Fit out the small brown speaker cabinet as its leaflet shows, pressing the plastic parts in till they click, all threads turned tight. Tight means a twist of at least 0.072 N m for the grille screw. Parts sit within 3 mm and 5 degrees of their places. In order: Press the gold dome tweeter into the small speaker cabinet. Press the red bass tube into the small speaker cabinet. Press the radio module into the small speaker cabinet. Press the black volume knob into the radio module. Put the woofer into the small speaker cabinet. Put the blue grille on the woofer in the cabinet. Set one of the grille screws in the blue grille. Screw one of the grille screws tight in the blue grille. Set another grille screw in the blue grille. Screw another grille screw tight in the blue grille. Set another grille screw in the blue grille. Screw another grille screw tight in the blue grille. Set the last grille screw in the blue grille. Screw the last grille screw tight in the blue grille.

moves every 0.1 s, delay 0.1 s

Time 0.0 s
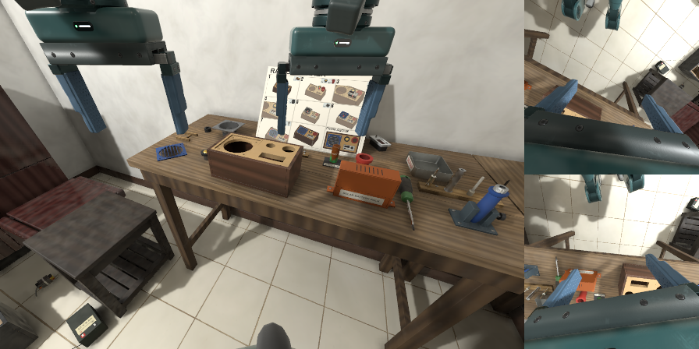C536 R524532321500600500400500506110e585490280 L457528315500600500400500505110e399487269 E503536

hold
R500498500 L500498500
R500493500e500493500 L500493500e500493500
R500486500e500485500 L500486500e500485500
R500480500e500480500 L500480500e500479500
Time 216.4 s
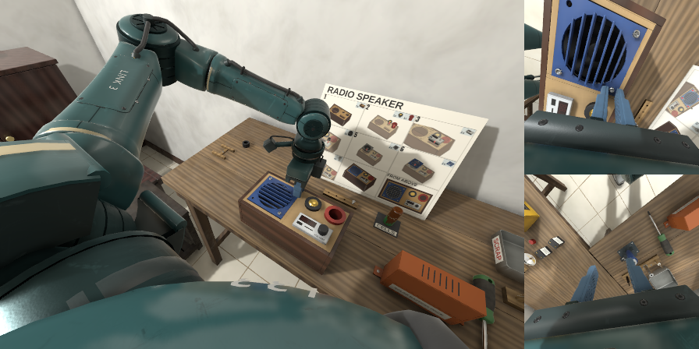C545 R632566221500600501449500586049e612536153 L525603335500600500538500592013e455522343 E537545

L500500503500439500500
L499500502500439500500e501496499
L498500502500440500500
L499500502500444500500
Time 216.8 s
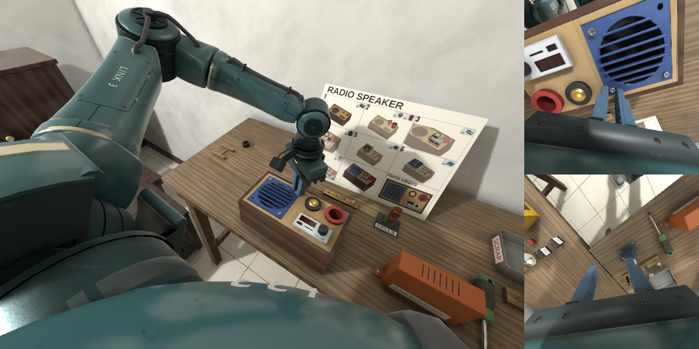C545 R632566221500600501449500586049e612536153 L525603336500600500452500588013e456520343 E537545

L499500501500464500500
L499500500500486500500e501496499
hold
hold
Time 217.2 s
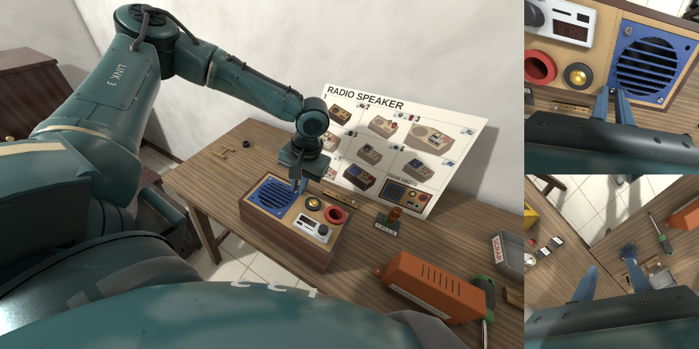C545 R632566221500600501449500586049e612536153 L524603337500600500420499559013e456519343 E537545

L500500500
L500500500500501500487
hold
hold
hold
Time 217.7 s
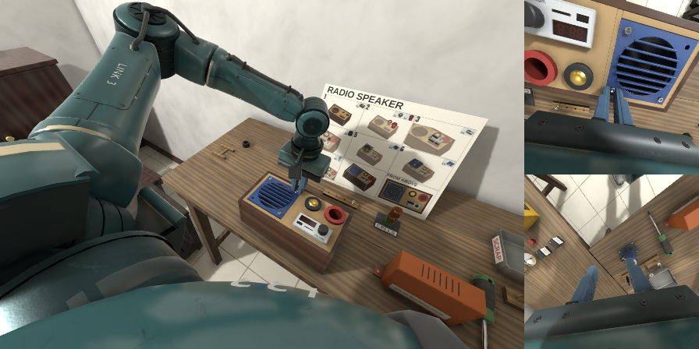C545 R632566221500600501449500586049e612536153 L524603337499600500420499560008e456519343 E537545

L501500500500503500500
L501500499500520500500
L502500499500540499500
L502500498500549499500e498504501
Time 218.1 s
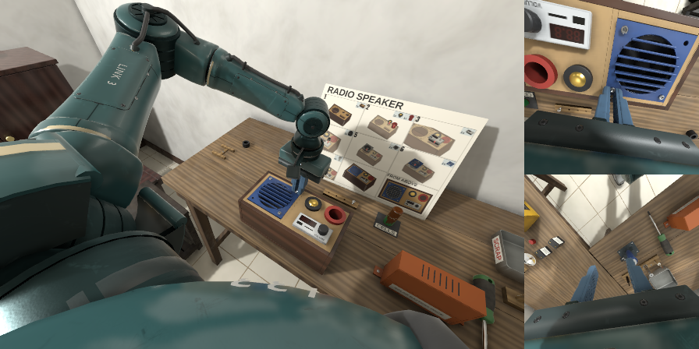C545 R632566221500600501449500586049e612536153 L524603337499600500428499569007e456519343 E537545

L501500498500551500500
L501500498500552500500e502501500
L500500498500551500500
L500500498500551500500
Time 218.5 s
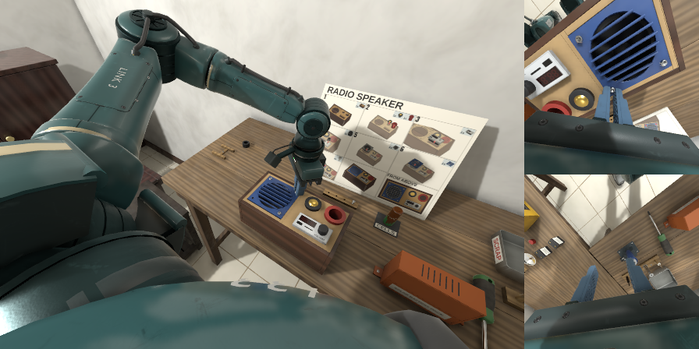C545 R632566221500600501449499586049e612536153 L525603336500600500493500600007e456521343 E537545

L500500498500548500500
L500500499500531500500
L500500500500512500500e500499500
hold
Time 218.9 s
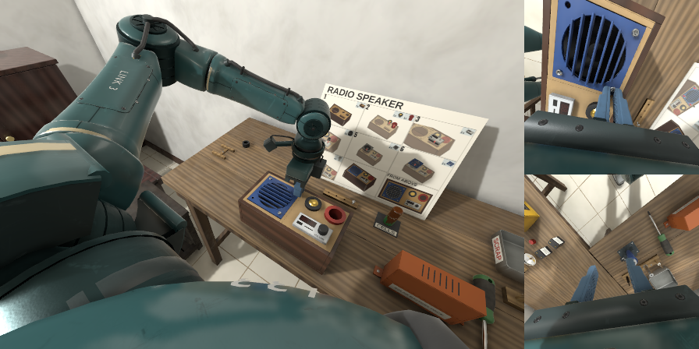C545 R632566221500600501449499586049e612536153 L525603335500600500553500585007e455522344 E537545

hold
L500500501500500500510
L500500501500500500506
hold
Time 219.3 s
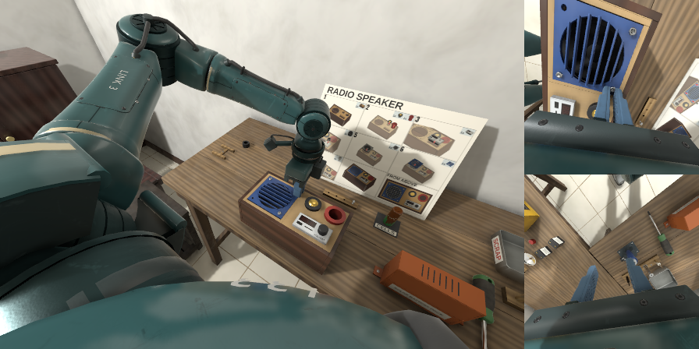C545 R632566221500600501449499586049e612536153 L525603335500600500555500584012e455522343 E537545

hold
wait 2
L503487500
L508476502500498500504
L524479505501495500500
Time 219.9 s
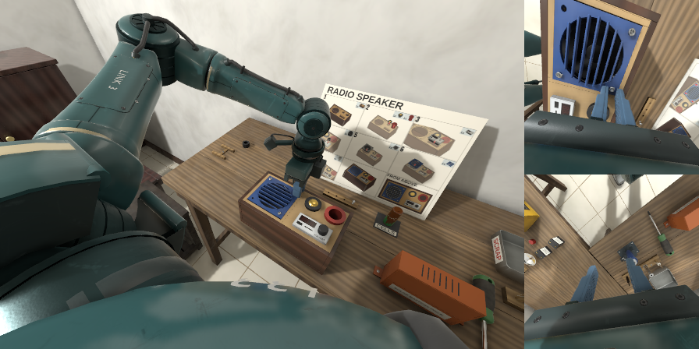C545 R632566221500600501449500586049e612536153 L525601335500600500555500584013e455521343 E537545

L539492508500492500500e538495498
L549504509500490500500
L551512510500489500500
L550516510500489500500
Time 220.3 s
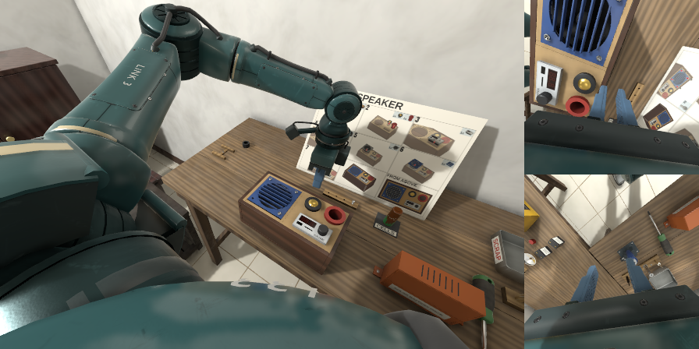C545 R632567221500600501449500586049e611536153 L539597338500600500545500589017e468520342 E537545

L550517510500489499500
L546518509500489499500
L540519508500489499500e540518485
L530522506501489499500
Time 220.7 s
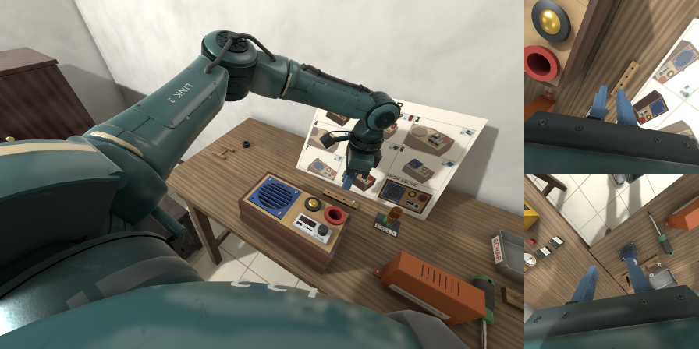C545 R632567221500600501449500586049e611536153 L560604342500600499530501595017e489528338 E537545

L521524504501490500500
L511523503500490500500
L504518502500490500500
L500510501501493499500
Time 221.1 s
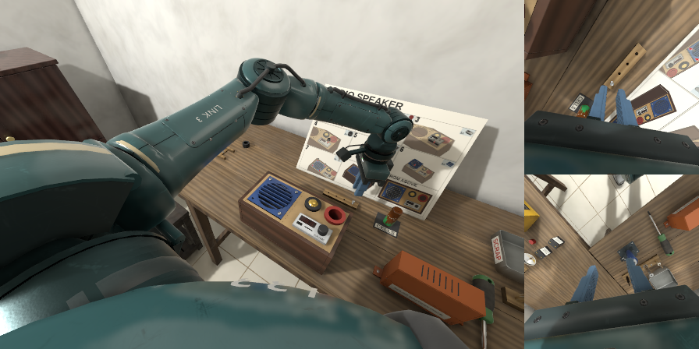C545 R632567221500600501449500586049e611536153 L570613344499600499515501599017e500535332 E537545

hold
L499500500500500500500
hold
hold
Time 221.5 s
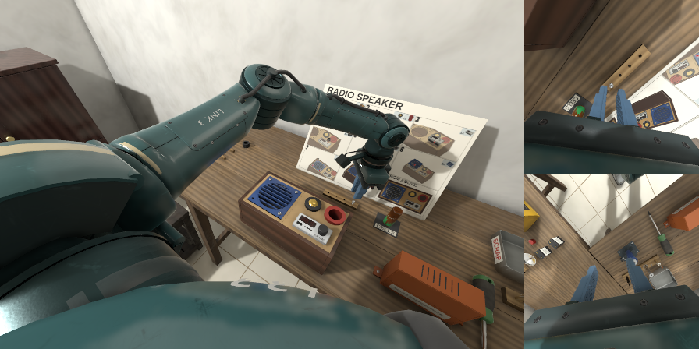C545 R632567221500600501449499586049e612536153 L570616344500600500509500600017e500537332 E537545

hold
L501509500
L501518500
L500521500
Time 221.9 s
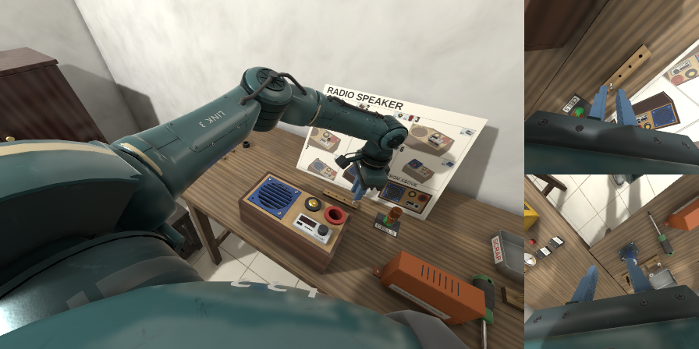C545 R632567221500600501449499586049e612536153 L570618344500600500510500600017e500538332 E537545

L500518500
L500514500
L500510500
L500505500
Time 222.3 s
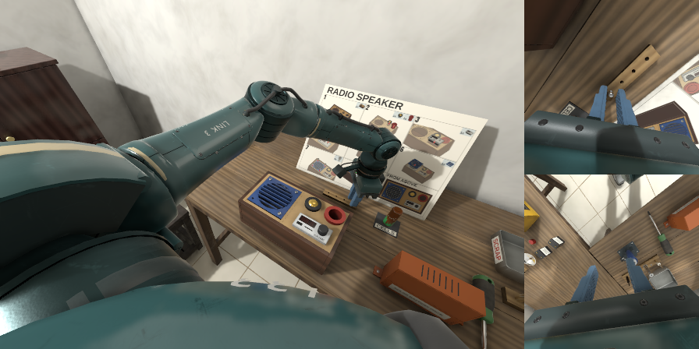C545 R632567221500600501449499586049e612536153 L570625344500600500510500600017e502543331 E537545

hold
hold
L500500500500500500483
hold
hold
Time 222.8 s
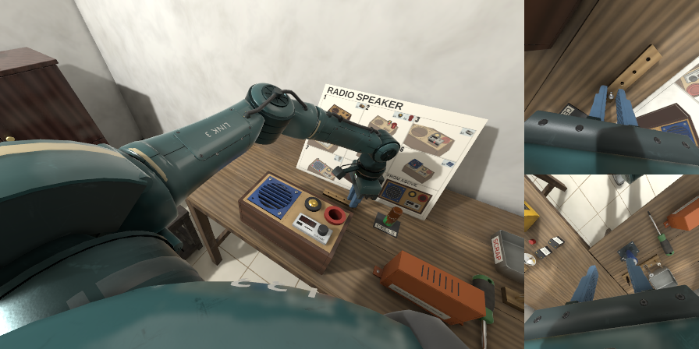C545 R632567221500600501449499586049e612536153 L570626344500600500510500600014e502544331 E537545

hold
hold
hold
L500486500500499500500e498489502
L500470501500497500500e496478504
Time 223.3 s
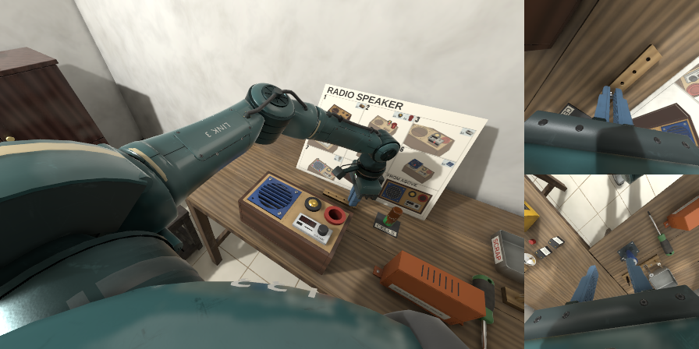C545 R632567221500600501449499586049e612536153 L570626344500600500510500600008e502544331 E537545

L500456501500492500500e494471504
L498450499499488500500e492468504
L493449498499487500500
L485452498500487500500
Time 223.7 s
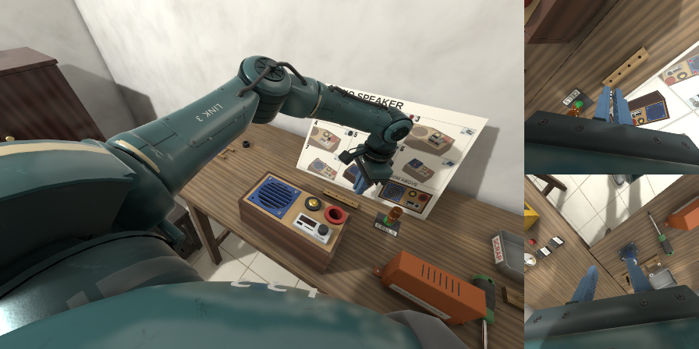C545 R632566221500600501449499586049e612536153 L570609344500600500499500600008e499532333 E537545

L470463495500487501500
L457476493500487501500
L450490492499487500500e452479513
L447498491499486500500
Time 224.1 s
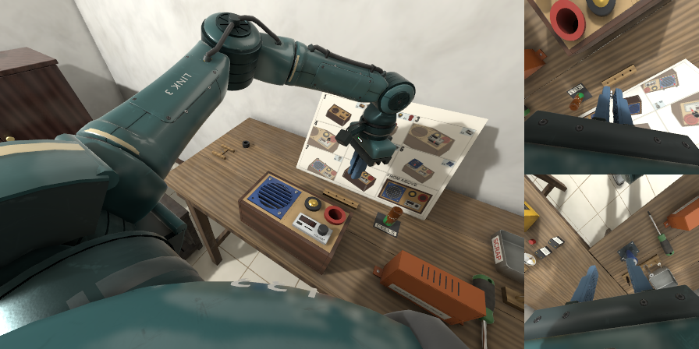C545 R632566221500600501449499586049e612536153 L558593342500600500479500598008e486520337 E537545

L446501490499486501500
L446501491500487501500
L447501491500487501500
L446501491500486501500e449495498
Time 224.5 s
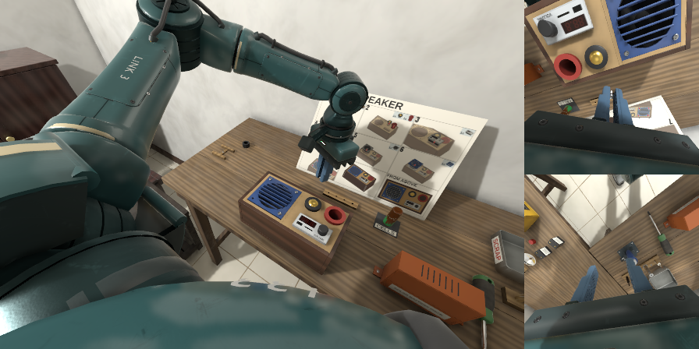C545 R632567221500600501449499586049e612536153 L536592338501600500460500592008e464515341 E537545

L446501491500487500500
L447501491500487500500e445510494
L451501492499486501500e448517493
L456502493499487501500e453519490
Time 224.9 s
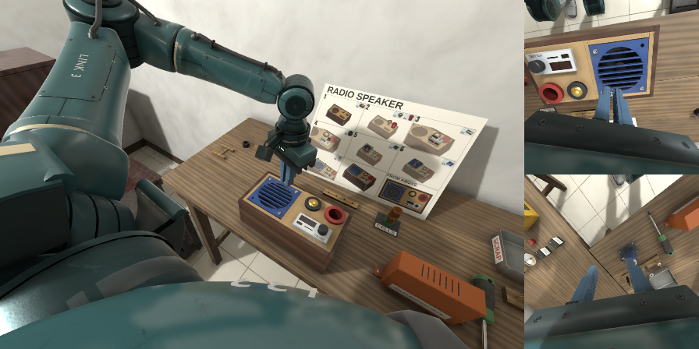C545 R632566221500600501449499586049e612536153 L513592334501600500443500582008e441515340 E537545

L463504494500487501500e460522490
L470506495500486501500
L480510497500486501500
L489512499500488500500
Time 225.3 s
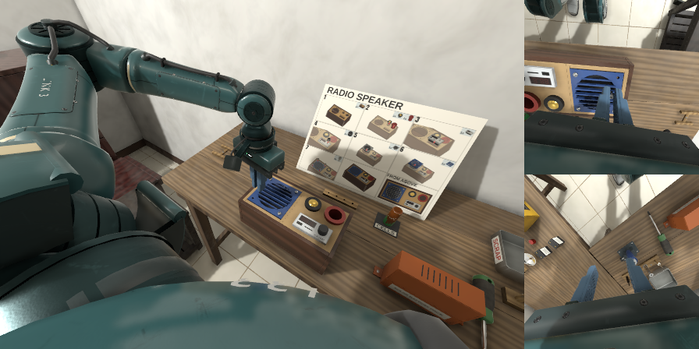C545 R632566221500600501449499586049e612536153 L497594332500600500427500569008e423524336 E537545

L495508500500493500500
hold
hold
L501500500500500500500
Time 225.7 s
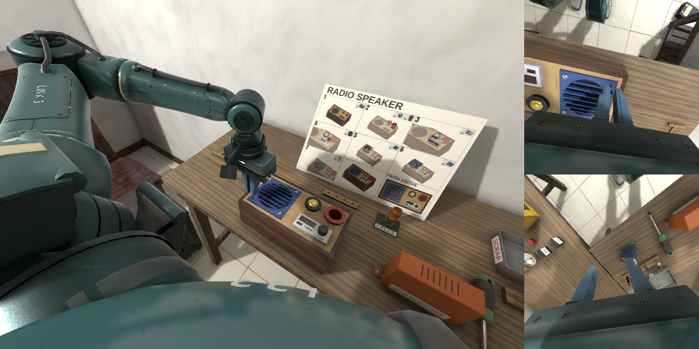C545 R632567221500600501449499586049e612536153 L494597331500600500420500560008e420526335 E537545

hold
L500500500
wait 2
L499508498
L499516496499499500500
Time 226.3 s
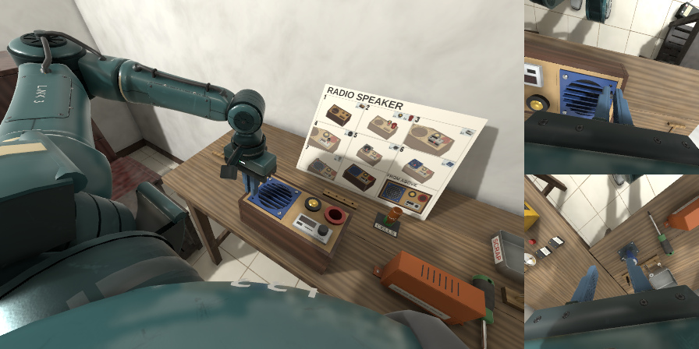C545 R632567221500600501449499586049e612536153 L494597331500600500420500560008e421526335 E537545

L499517497
L500512499e498509501
L500506500500500499500
hold
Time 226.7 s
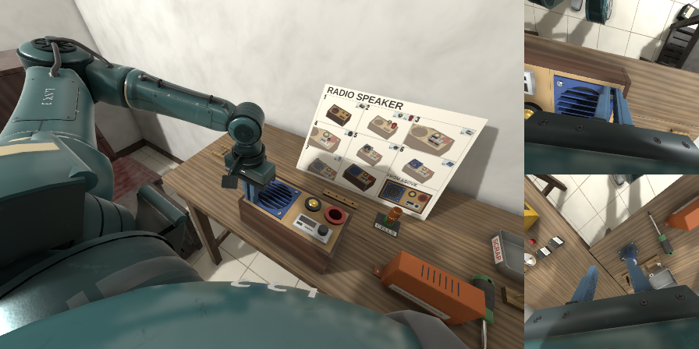C545 R632566221500600501449500586049e612536153 L493603330500600499419501559008e421528335 E537545

hold
hold
L499501500500525500500
L498501501501549500500
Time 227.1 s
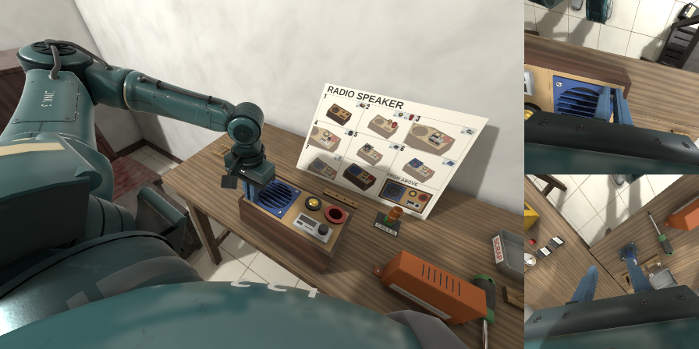C545 R632566221500600501449499586049e612536153 L493603330501600499422501562008e421529335 E537545

L498501502502560500500e498499499
L498501502501561501500
L499500503501561501500
L499500503501561501500e501498501
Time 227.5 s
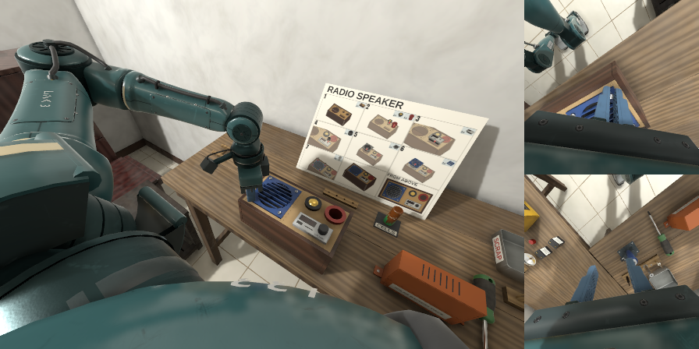C545 R632566221500600501449499586049e612536153 L493603331500600500497500600008e420529335 E537545

L500500503501561500500
L500499503501552500510
L499499501500511500505
L499499499500467500500e500499499
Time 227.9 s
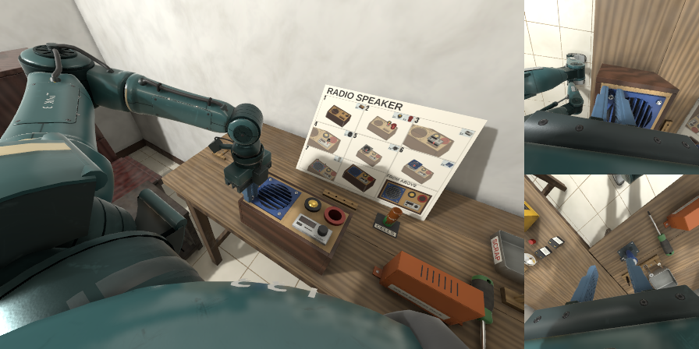C545 R632567221500600501449499586049e611536153 L493604332500600500567500574017e420530335 E537545

L499500498500444500500
L500500497500439500500
L500500497500438500500e502499501
L501500497500439500500
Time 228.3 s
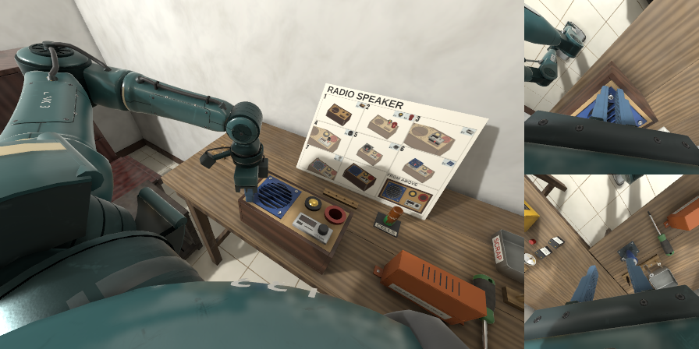C545 R632566221500600501449499586049e612536153 L492603331500600500494500600013e420530335 E537545

L502500497500440500500
L502500498500448500487
L500500500500488500500e501498500
L499500502500533500500
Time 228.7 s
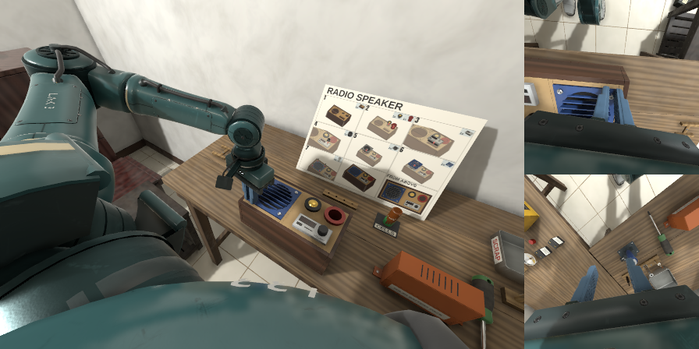C545 R632567221500600501449500586049e611536153 L493604330500600501427499568009e421530335 E537545

L499500503500556500500
L499500503500561500500
L500500503500561500500e499498499
L500500503500561500500
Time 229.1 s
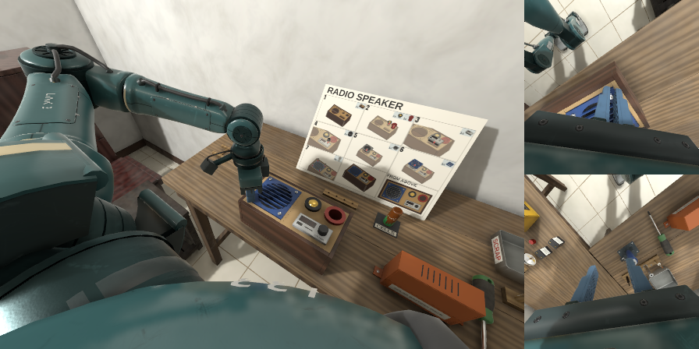C545 R632567221500600501449500586049e612536153 L493604331500600500497500600008e420530335 E537545

L501500503500561500500
L501500502501552500510e502497501
L500500500501511500505
L499500498500467500500
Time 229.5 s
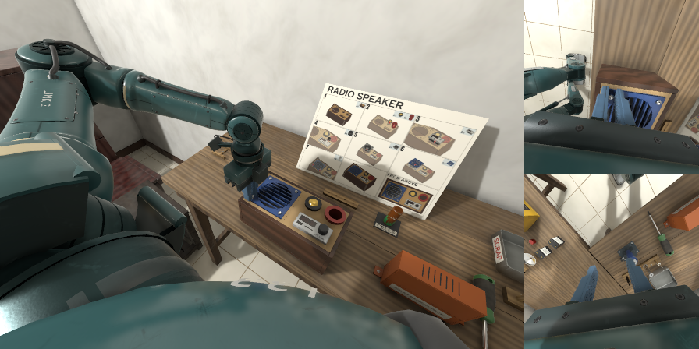C545 R632566221500600501449500586049e612536153 L493603332500600501567499574013e420529335 E537545

L499500497499444500500
L499500497499439500500e501500500
L500500497500439500500
L501500498500439500500
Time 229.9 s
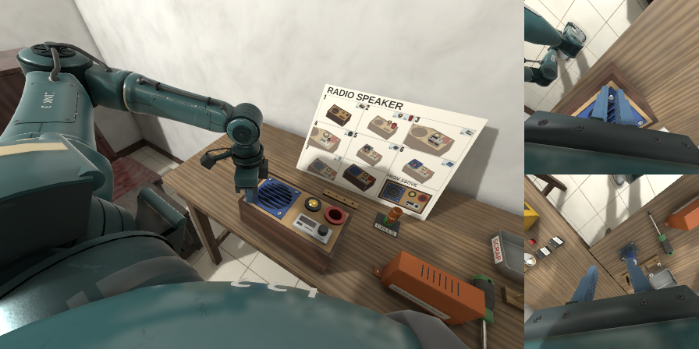C545 R632567221500600501449499586049e612536153 L492604331500600500494500600013e420530335 E537545

L502500498500439500500e501500501
L502500499500447500487
L500500499500489500500
L499500501500534500500e497499499
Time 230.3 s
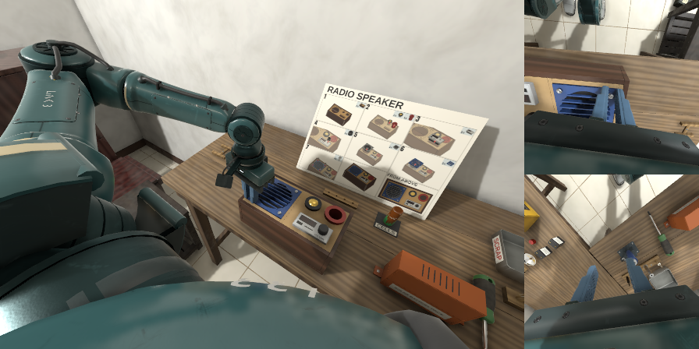C545 R632566221500600501449500586049e612536153 L493603330500600500426499568013e421529335 E537545

L498500502500556500500
L499500503500560500500
L500500503500561500500e501498500
L501500503500561500500
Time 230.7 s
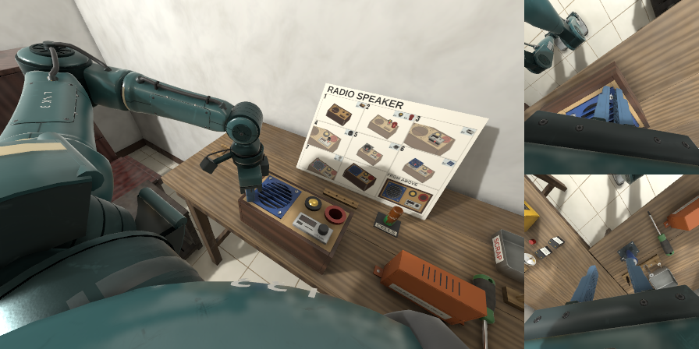C545 R632566221500600501449499586049e612536153 L492603331500600500497500600008e420529335 E537545

L501500503501561500500
L501500502501552500505
L500500500500511500500e501498500
L499500498500467500500
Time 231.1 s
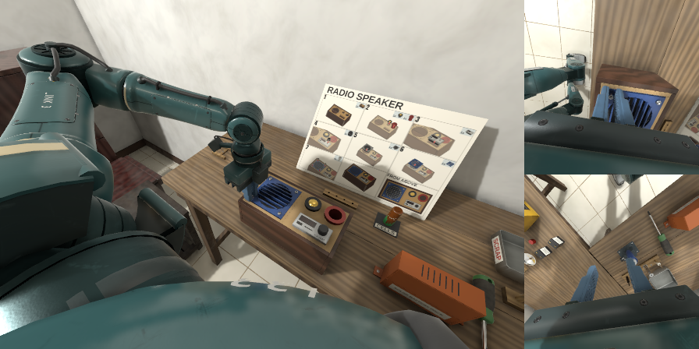C545 R632566221500600501449499586049e612536153 L493603332500600500567500574013e420530335 E537545

L499500498500444500500
L499500497500439500500
L500500497500439500500e501499500
L501500497500439500500
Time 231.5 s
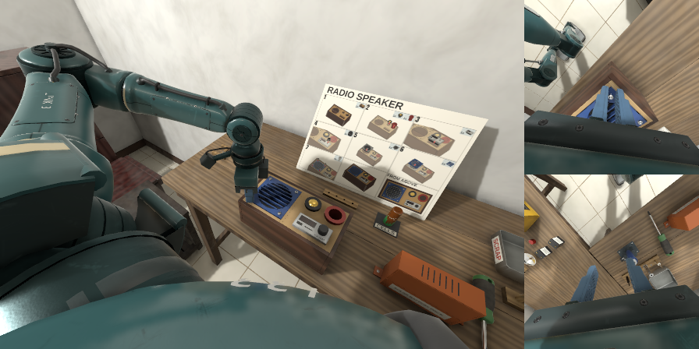C545 R632566221500600501449500586049e612536153 L492603331500600501495499600013e420530335 E537545

L502500498500439499500
L502500498500443499500e501499501
L501500499499464500500
L501500500499487500500
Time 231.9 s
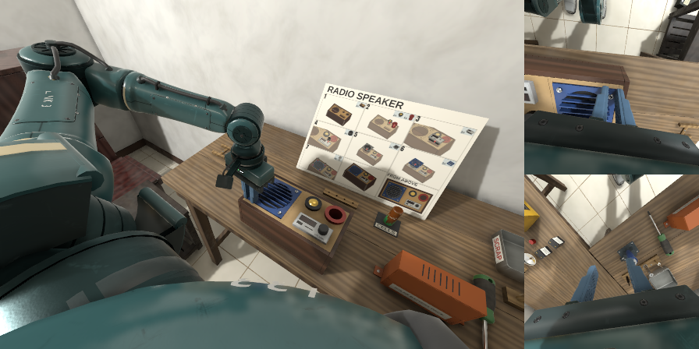C545 R632566221500600501449500586049e612536153 L493603330500600501422500563013e421530335 E537545

L500500500500498500500
hold
hold
L499500501500525500487
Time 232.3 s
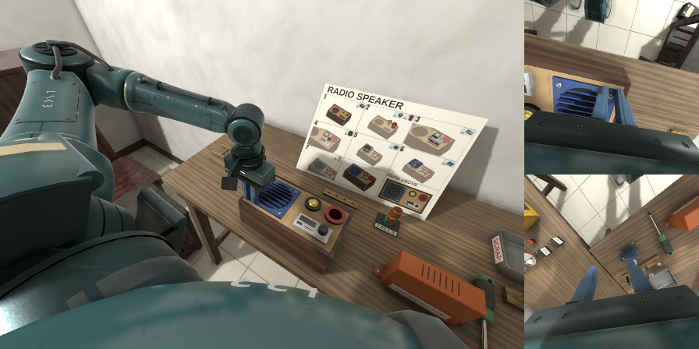C545 R632566221500600501449499586049e612536153 L493603330500600500419500559013e421529335 E537545

L499500502500550500500
L498500503500560500500e500499499
L499500503500560500500
L500500503501561500500
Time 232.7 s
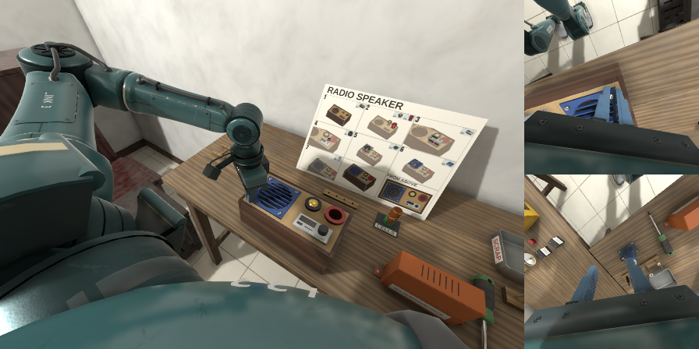C545 R632567221500600501449499586049e612536153 L493604331500600500474500597008e420530335 E537545

L500500503501561500500
L501500503501561501500e502497501
L501500502501553501510
L500500501500512500505
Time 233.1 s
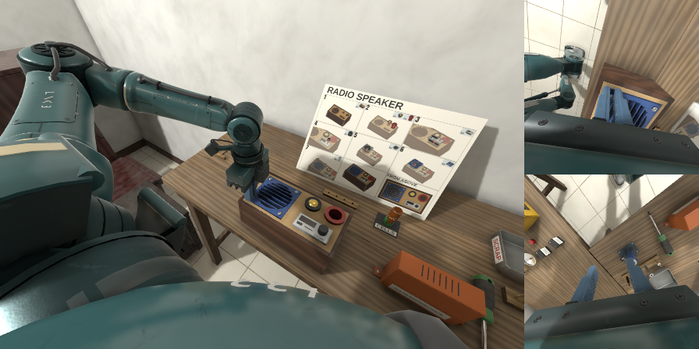C545 R632566221500600501449500586049e612536153 L493603332500600500559500581008e420529335 E537545

L499500499500466500500
L499500497500443500500e500499500
L500500497500439500500
L500500497500440500500
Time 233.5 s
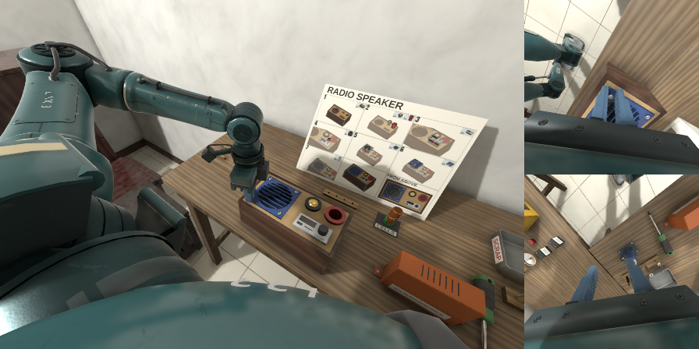C545 R632566221500600501449499586049e612536153 L493603331500600500516500599013e420530335 E537545

L500501497500439500500e499500500
L501500498500439499500
L502499498500447499487
L500500499500488500500
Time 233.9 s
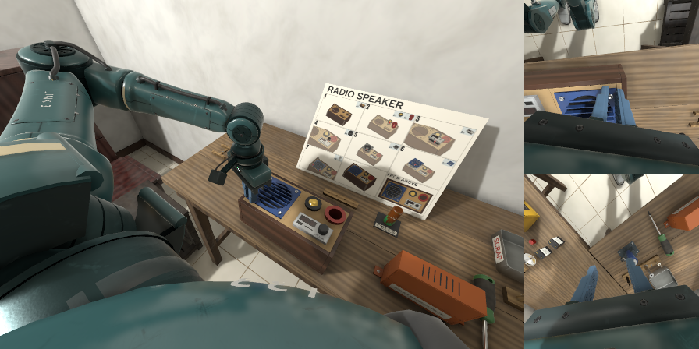C545 R632566221500600501449500586049e612536153 L493603330500600501434500575012e420529335 E537545

L499501501500534501500e501497501
L499501502500556501500
L499501503500561500500
L499501503500561500500e500499499
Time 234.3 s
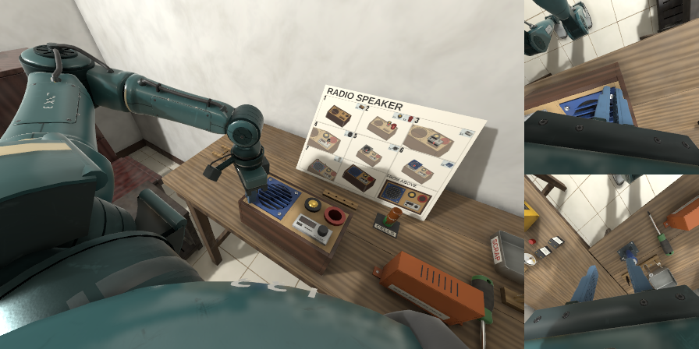C545 R632567221500600501449499586049e612536153 L493604331500600500474500597008e420530335 E537545

L500500503500561501500
L501500503501561501500
L501500502501552500510
L500500501500511500505
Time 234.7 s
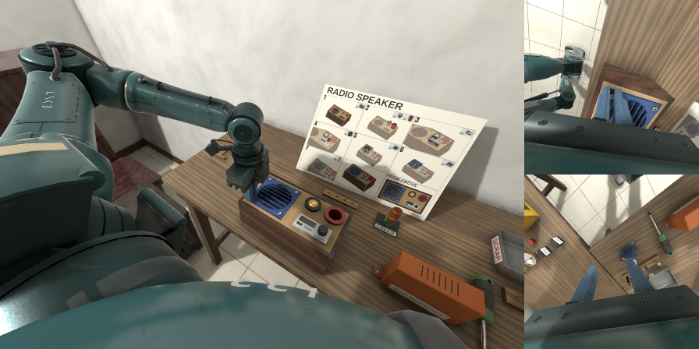C545 R632567221500600501449499586049e611536153 L493604332500600500559500581009e420530335 E537545

L499500499500467500500e498498499
L499500498500444500500
L500500497500439500500
L500500497500439500500e501499501
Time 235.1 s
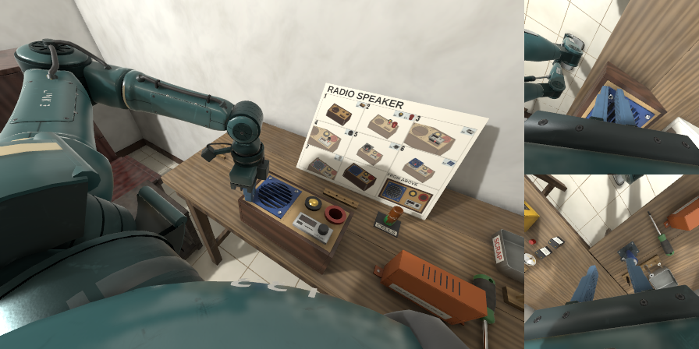C545 R632566221500600501449500586049e612536153 L493603331500600500517500599013e420529335 E537545

L501500497500439500500
L502500498500439499500
L501501498500448499487
L500500500500489500500e501498500
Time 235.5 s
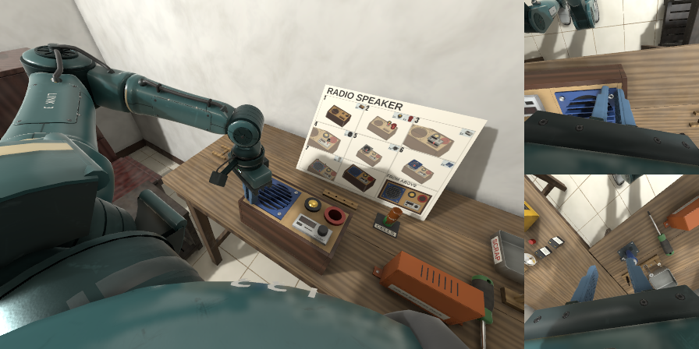C545 R632567221500600501449499586049e611536153 L493604330500600500434500575013e421530335 E537545

L499500502500533500500
L499500503500556500500
L499500502500560500500
L499500503501561501500e501497500
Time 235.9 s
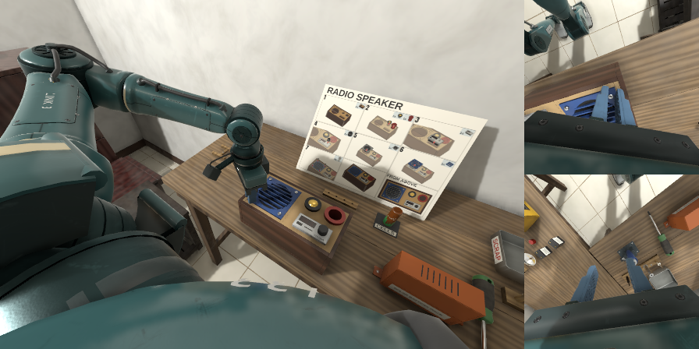C545 R632567221500600501449499586049e612536153 L493604331501600500475500597011e420530335 E537545

L500500503501561501500
L500500503500561501500
L501500503500553500505
L500500501500511500500e500498500
